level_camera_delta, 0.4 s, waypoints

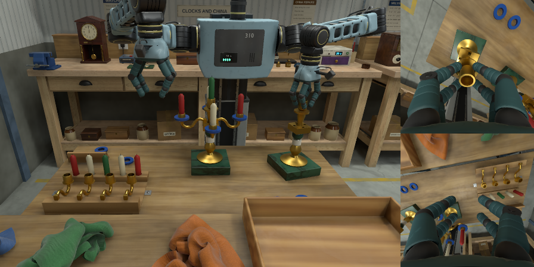R -121 207 727, 0 100 0, -99 0 14, 38, tips 18 -27 131, 19 27 131, -19 27 131, -19 -26 131. L 361 308 937, 0 100 0, -83 0 -56, 18, tips 18 17 131, 19 -17 131, -19 -17 131, -19 17 131. Base. Camera 574, 0 42 91, 100 -1 0

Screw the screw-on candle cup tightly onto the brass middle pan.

R500500500i500501500m500500500r500500500 L500500501500383500499t500500500i500500500m500499500r500500500 B500500500
